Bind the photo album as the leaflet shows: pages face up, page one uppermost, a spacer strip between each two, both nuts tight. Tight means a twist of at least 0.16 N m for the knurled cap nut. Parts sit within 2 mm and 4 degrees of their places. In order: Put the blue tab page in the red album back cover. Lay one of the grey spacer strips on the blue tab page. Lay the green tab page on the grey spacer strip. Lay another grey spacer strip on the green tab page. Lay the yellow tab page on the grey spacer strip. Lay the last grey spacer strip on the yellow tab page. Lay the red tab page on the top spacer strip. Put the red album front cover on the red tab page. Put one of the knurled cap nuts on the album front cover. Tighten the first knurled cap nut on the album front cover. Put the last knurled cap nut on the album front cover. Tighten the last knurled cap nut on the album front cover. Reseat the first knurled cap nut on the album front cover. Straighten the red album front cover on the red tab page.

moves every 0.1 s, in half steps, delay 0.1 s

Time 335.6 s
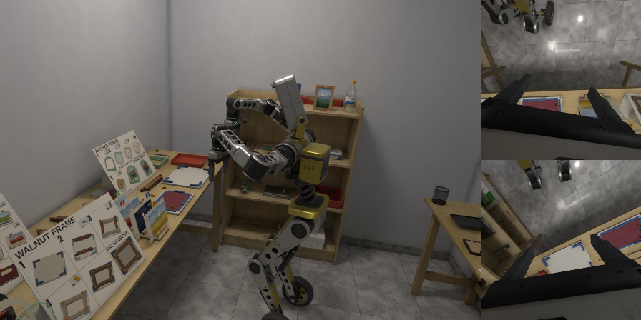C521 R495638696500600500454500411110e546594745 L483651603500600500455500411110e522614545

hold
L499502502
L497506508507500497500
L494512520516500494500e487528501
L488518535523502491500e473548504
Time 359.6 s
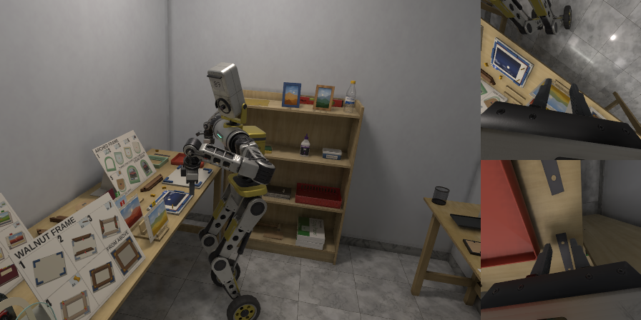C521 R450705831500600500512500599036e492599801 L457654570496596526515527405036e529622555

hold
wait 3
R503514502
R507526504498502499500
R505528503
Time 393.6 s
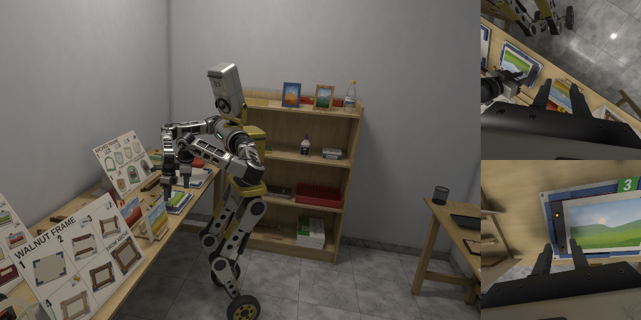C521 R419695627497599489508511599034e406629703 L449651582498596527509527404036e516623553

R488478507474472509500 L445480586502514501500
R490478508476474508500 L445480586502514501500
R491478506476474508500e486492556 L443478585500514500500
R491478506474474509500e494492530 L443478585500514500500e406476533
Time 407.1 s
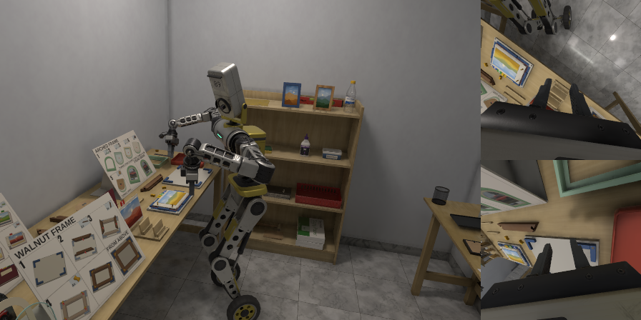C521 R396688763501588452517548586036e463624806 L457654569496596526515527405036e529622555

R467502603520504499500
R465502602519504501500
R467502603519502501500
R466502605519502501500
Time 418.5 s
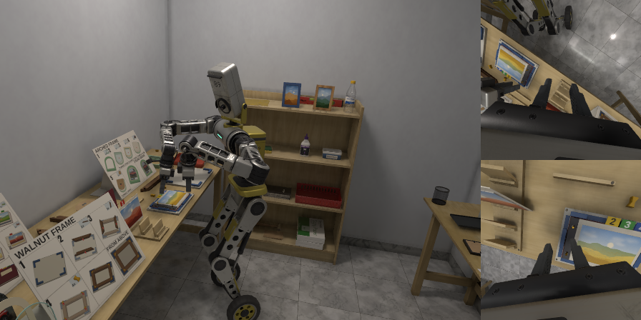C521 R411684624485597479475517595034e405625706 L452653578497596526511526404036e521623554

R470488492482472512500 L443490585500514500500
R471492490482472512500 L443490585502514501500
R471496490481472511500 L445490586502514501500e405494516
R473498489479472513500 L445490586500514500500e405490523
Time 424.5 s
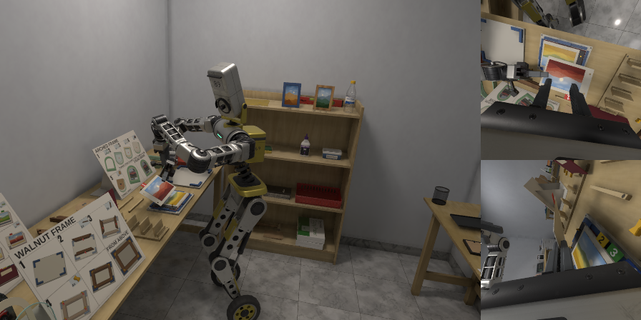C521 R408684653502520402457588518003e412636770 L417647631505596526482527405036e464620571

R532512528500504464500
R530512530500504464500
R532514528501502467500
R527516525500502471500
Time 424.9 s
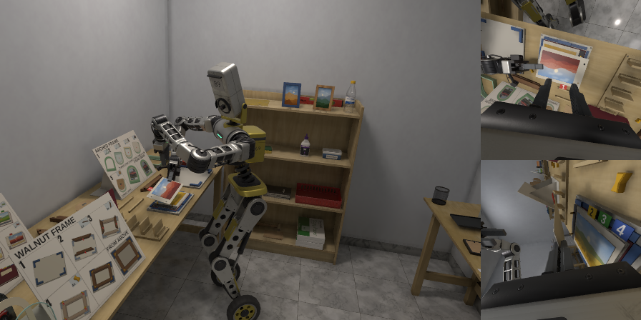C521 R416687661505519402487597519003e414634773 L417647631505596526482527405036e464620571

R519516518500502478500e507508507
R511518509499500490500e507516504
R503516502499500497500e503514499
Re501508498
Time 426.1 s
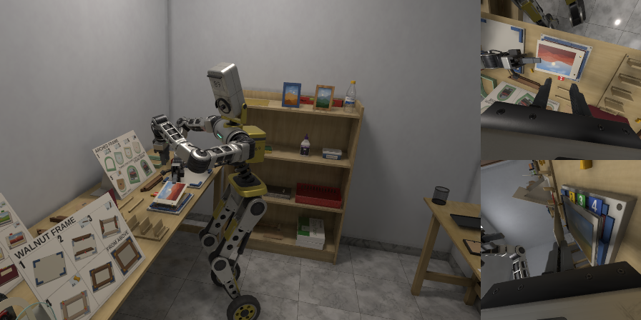C521 R420692665507519402504598519003e415636775 L417647631505596526482527405036e464620571

R501514498501500498500
R501516498503500499500
R500512500503500499500
hold
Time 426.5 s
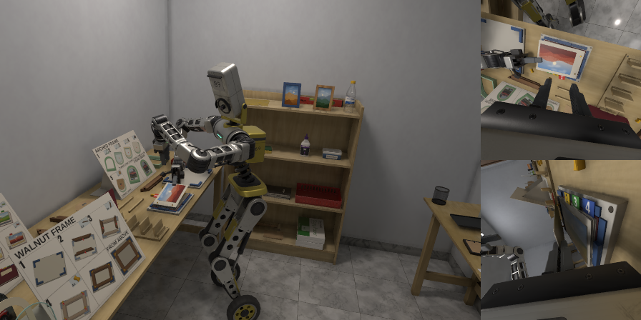C521 R420694665507519402504598520003e415638774 L417647631505596526482527405036e464620571

hold
hold
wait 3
R500500500500500500521
hold
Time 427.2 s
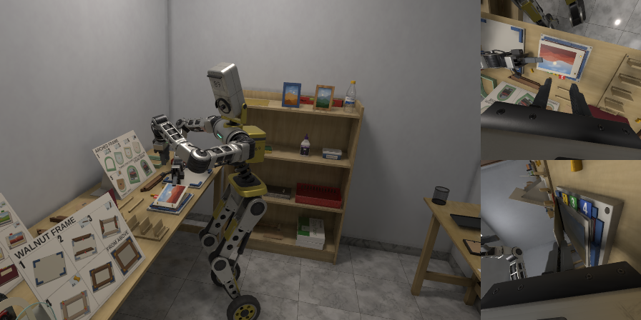C521 R420695665507520402504598520003e415638774 L417647631505596526482527405036e464620571

hold
hold
R502502501503500499500
R501504503508500498500
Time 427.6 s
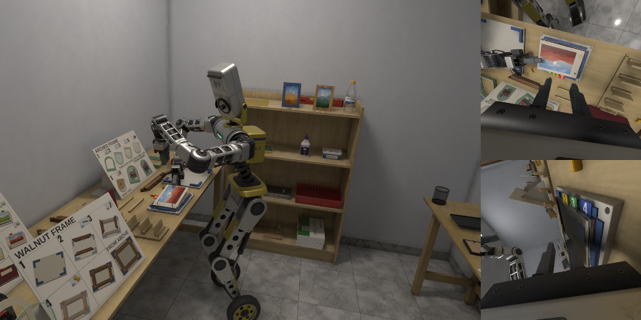C521 R420695665507520402504598521024e415638774 L417647631505596526482527405036e464620571

R501506506514500497500
R503510507522500496500
R502512511525500495500
R502512516522500496500
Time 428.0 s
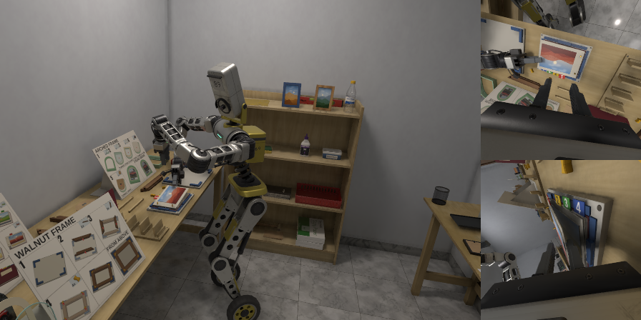C521 R421697666508533406507594533024e415635775 L417647631505596526482527405036e464620571

R504510519514500497500
R507506522
R506496523
R505484525
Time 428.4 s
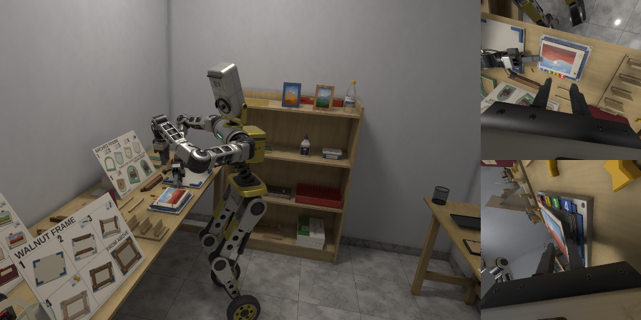C521 R422699671508541409508591541024e415632777 L417647631505596526482527405036e464620571

R497468508503498507500
R488452475506496516500
R483448450506496523500
R480456441508496524500e498544492
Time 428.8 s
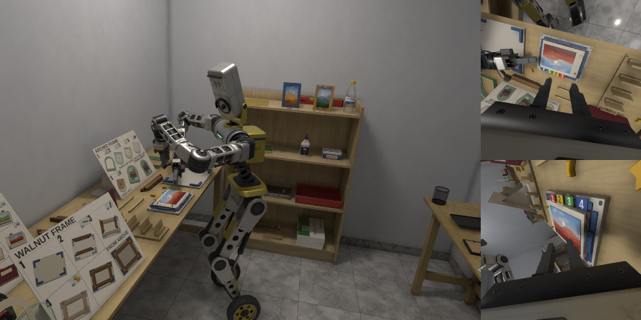C521 R420690669506544410500590544024e417627779 L417647631505596526482527405036e464620571

R475462440508496524500e485536473
R469458431507496529500e472528452
R465454423508496532500e461512440
R456456429507494533500e458486433
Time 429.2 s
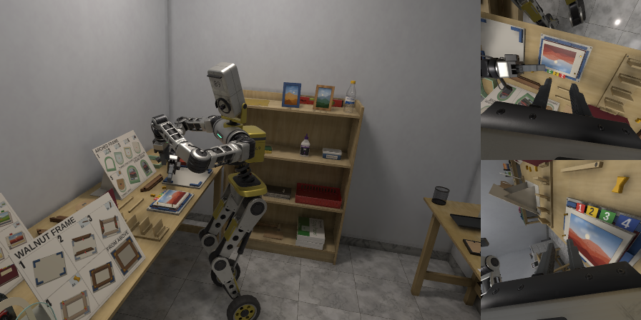C521 R414681654500550413480585549024e414635773 L417647631505596526482527405036e464620571

R444464440508492534500
R430476458509488533500
R420484473509484530500
R420490483504486527500e485424458 Le502500501
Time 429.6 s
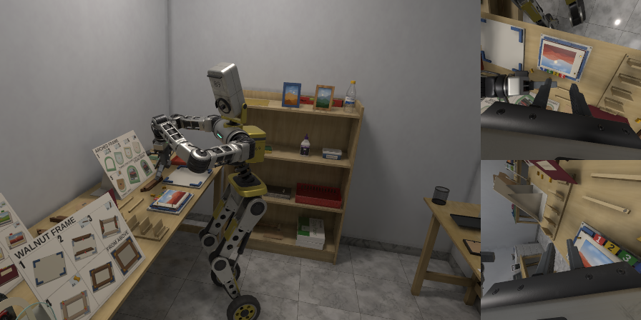C521 R401674642493554416456573551024e405628759 L417647631505596526482526405036e464620571

R430496489502488523500e491438463
R436500491502490523500e494476477
R437504486498490528500
R441512480496488531500
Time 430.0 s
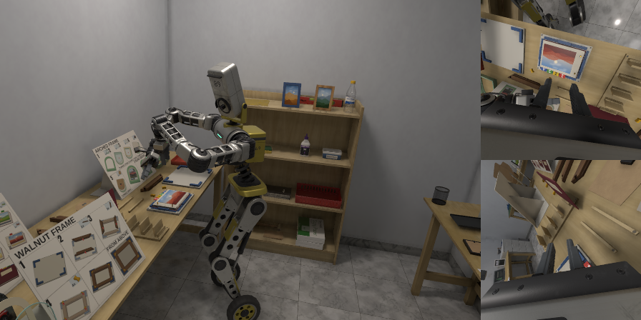C521 R385673639491554416438563547024e403616751 L417647631505596526482526405036e464620571

R449516473492486530500
R456518468488488533500
R462520467487488534500
R466518465485488533500
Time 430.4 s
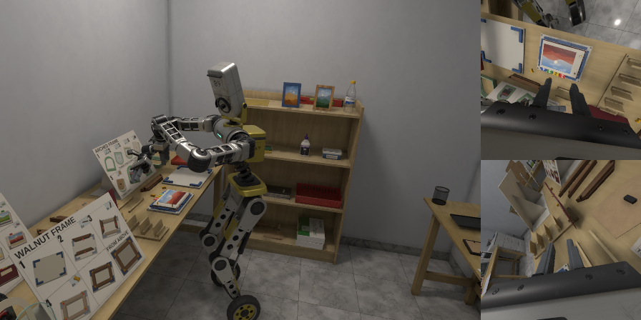C521 R376677634488547413423551538024e402630748 L417647631505596526482527405036e464620571

R465520467486488532500
R466520465486488532500
R467520463486490532500
R468520462486490532500
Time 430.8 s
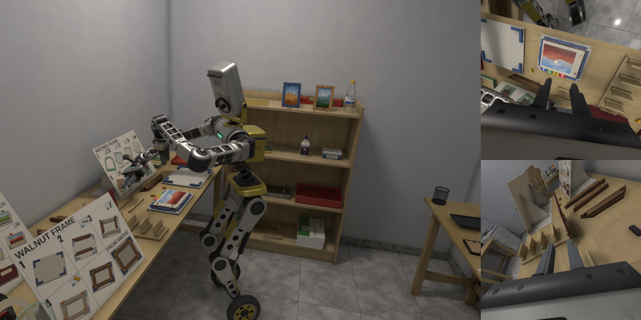C521 R368681626487534407410534525024e407652741 L417647631505596526482526405036e464620571

R474520446490494522500
R479518428496498509500
R482508423499500504500
R485502432
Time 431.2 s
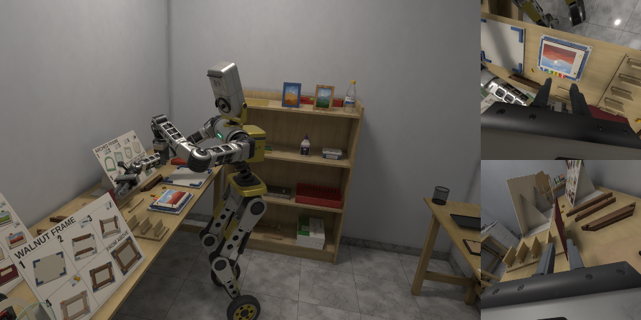C521 R362685612487525404404522518024e413662723 L417647631505596526482526405036e464620571

R489498452
R492498468
R496498485
hold
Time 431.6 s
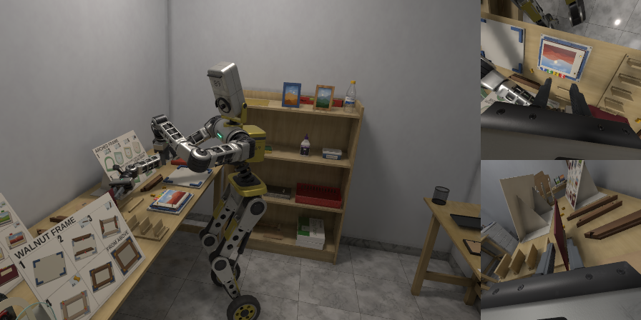C521 R360686602487525404404521519024e415659708 L417647631505596526482526405036e464620571

hold
hold
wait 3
R500500500500500500476
hold
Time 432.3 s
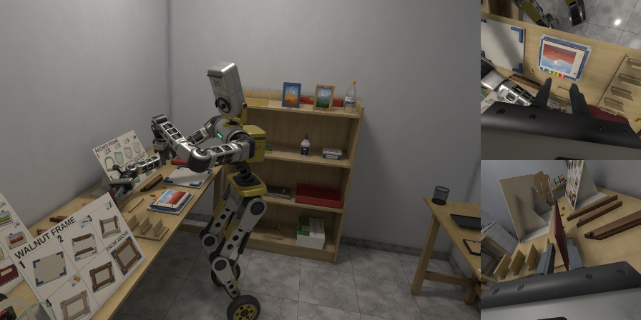C521 R360685602487525404404521519024e415659707 L417647631505596526482527405036e464620571

hold
hold
R500494500
R497480505
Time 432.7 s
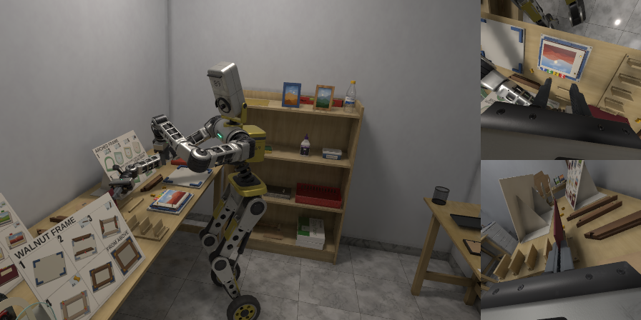C521 R360685602487525404404521519003e415659707 L417647631505596526482527405036e464620571

R497468519499500497500
R499468548498500489500
R506478574495500479500
R511488592493498474500
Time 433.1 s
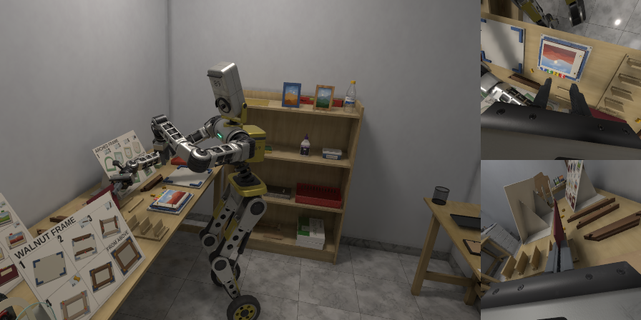C521 R359680607487525404405524519003e411658715 L417647631505596526482527405036e464620571

R514494601493498471500
R515494604492498468500
R517496600492500468500
R520496595494500469500
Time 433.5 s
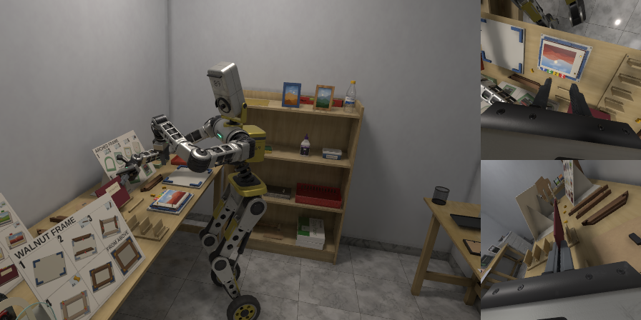C521 R362678629493523403412545517003e411660738 L417647631505596526482527405036e464620571

R526498587495500468500
R535500574495500468500
R549508557496500466500
R559512542497502464500
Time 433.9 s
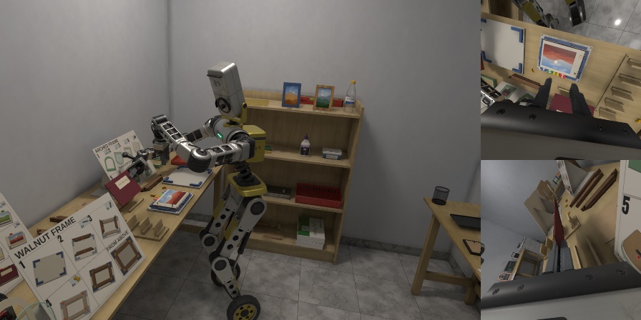C521 R366678646496521402424563516003e416661757 L417647631505596526482527405036e464620571

R566514530497502464500
R573514525499502466500
R575516521500502464500
R575516521500502464500
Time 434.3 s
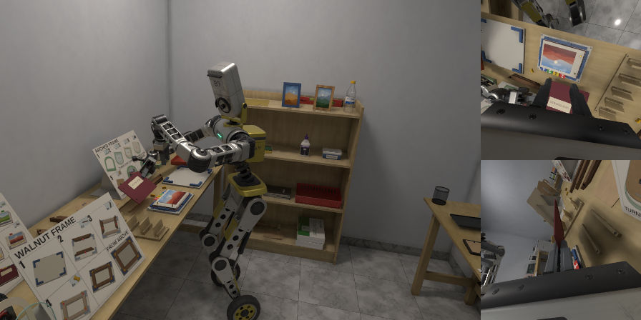C521 R382681656501520402447583517003e422660769 L417647631505596526482527405036e464620571

R575516521497502464500
R576516522497502464500
R575516521500502464500
R575516521500502464500
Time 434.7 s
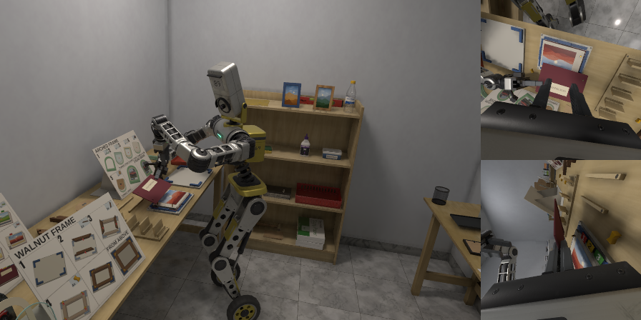C521 R399685661504519402472595517003e429659778 L417647631505596526482527405036e464620571

R570516521499502466500
R564518519498502470500
R549518513500502478500
R524520507501500488500
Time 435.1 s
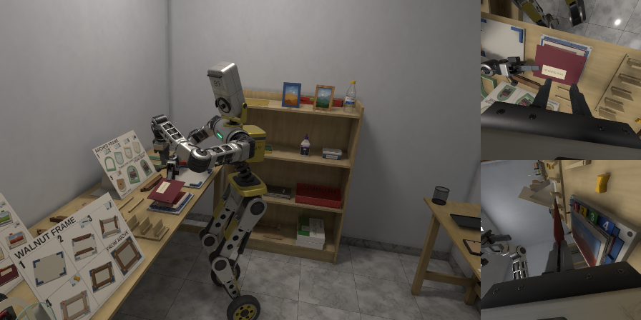C521 R413688665506518402496598517003e436659784 L417647631505596526482527405036e464620571

R508518503
hold
hold
hold
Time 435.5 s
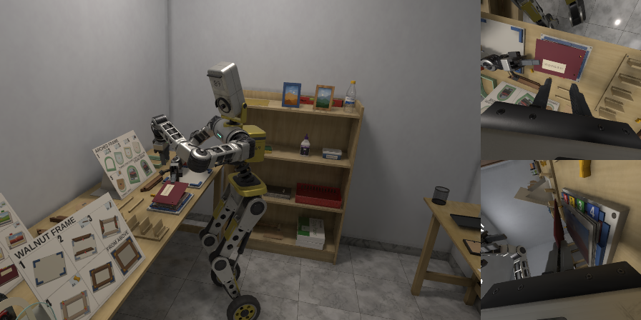C521 R418692666507517402503598518003e438660785 L417647631505596526482527405036e464620571

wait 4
R501500498498502499500
R502502497
R502506497
R498510499
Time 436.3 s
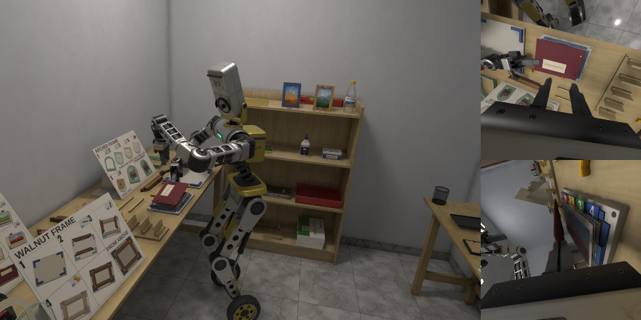C521 R418692666507517402504598517003e438661785 L417647631505596526482527405036e464620571

R500510500502500501500
R500510500503500499500
hold
hold
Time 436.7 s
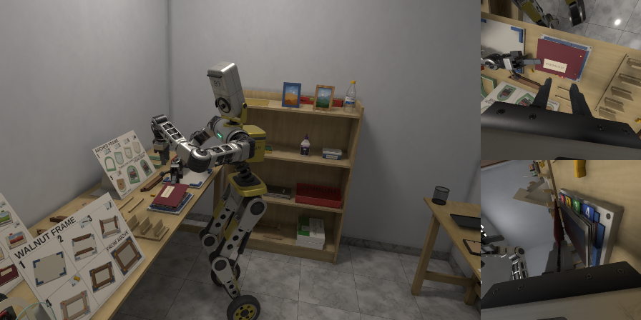C521 R418694666506518402504598518003e438661784 L417647631505596526482527405036e464620571

hold
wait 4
R500500500500500500522
hold
hold
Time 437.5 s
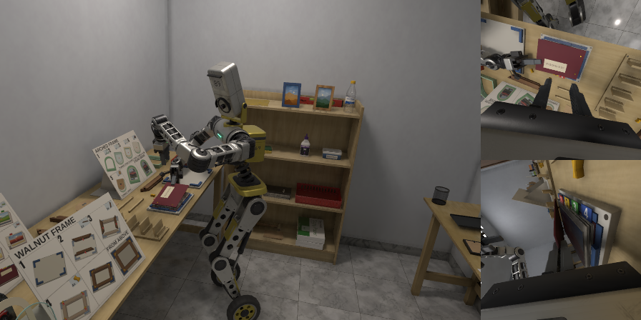C521 R418694666506518402504598518003e438661784 L417647631505596526482527405036e464620571

hold
hold
R500502500504500501500 L504500493
R501506503511500498500 L512502482500498500500
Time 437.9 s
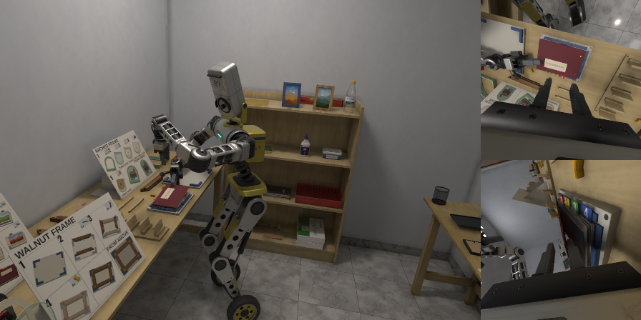C521 R418694666507519402504598519025e438661784 L417647631505596526482527405036e464620571

R503508507518500495500 L527506460500494500500
R505512511523498494500 L541508439500490500500
R502512518522500496500 L550508423500488500500
R503510524513500499500 L554510416501486498500
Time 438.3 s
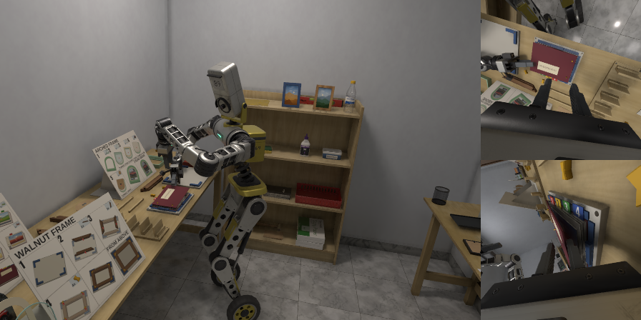C521 R419697667508532406507594533025e432654784 L424648620503596526487527404036e472621565

R505504528506500499500 L557510415499486497500
R507498529 L557510415498486499500
R508480542 L555510414500486500500
R510454560 L556510413500486500500
